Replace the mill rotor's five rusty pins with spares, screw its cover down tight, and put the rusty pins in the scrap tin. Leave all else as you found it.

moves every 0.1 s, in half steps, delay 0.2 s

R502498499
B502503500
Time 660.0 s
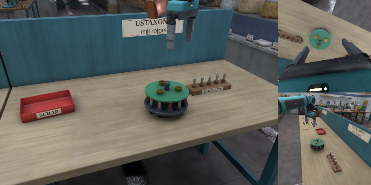C529 R532550417500600500439500421110

B508512500
B516524500
B523535500
B529544500
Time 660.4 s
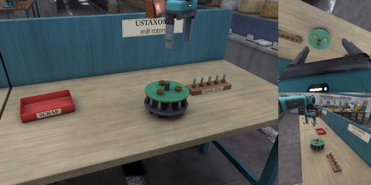C529 R531549417500600500439500421110

B534551500
B537556500
B537556500
B535554500
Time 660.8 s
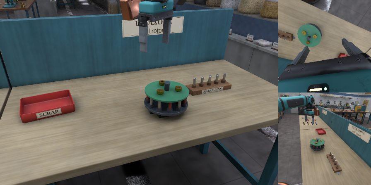C529 R509550410500600500439500421110

B532548500
B527540500
B520530500
B512518500
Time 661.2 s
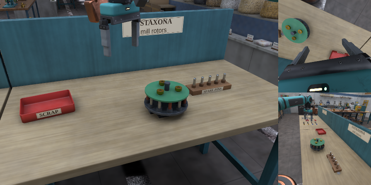C529 R485550401500600500439500421110

hold
hold
hold
hold
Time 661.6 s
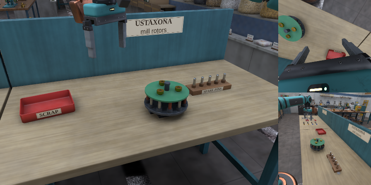C529 R478550399500600500439500421110

hold
hold
hold
R513506509500524500460
R527514518500550500460
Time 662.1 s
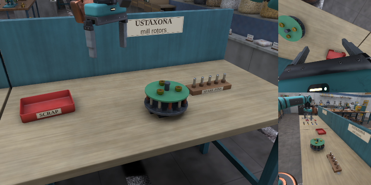C529 R478550399500600500439500421110

R545526531500586500460
R560534539500614500462
R568540546500634500500
R574546550500644500500
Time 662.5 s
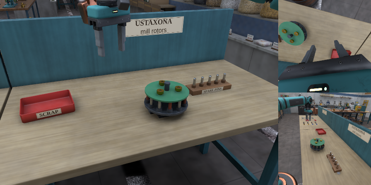C529 R480551400500600500429500430063

R574548552500648500500
R575548552502650499500
R576546553502650499500
R575546552502652499500
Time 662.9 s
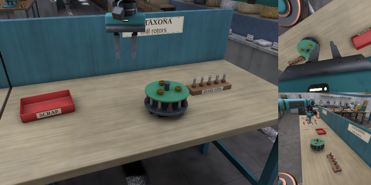C529 R491558408500600499400500501035

R575546552502652499500
R575548552500652500500
R574550552499650498500
R574550550500648500500
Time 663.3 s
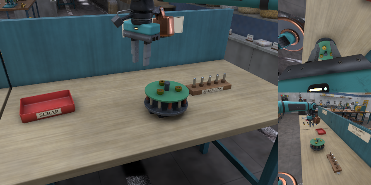C529 R503566417499600500432500573035

R569550548499642498500
R564550542499632498500
R548544534499606498500
R533540521502576499500
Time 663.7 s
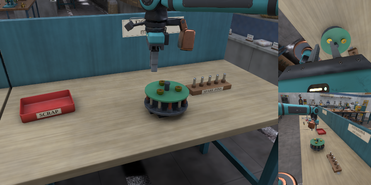C529 R514574425499600500504500600035

R519538511502544499500
R508538503
R504530500
R502522499
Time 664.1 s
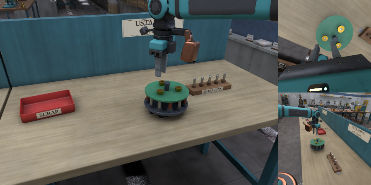C529 R520581429500600500551500586035

hold
hold
R501500497
hold
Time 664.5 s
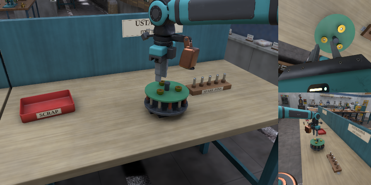C529 R520585429500600500553500584035

hold
R502498499
hold
R504496498
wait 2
R503514496
R503532496
